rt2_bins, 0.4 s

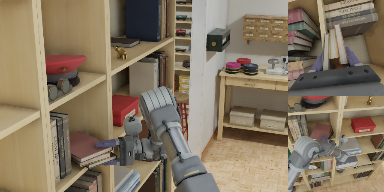R 586 111 27, 21 98 0, 0 0 100, 58. Camera -710 494 686, 87 -38 -31, -40 -92 0

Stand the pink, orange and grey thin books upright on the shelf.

0 118 129 139 143 81 128 206
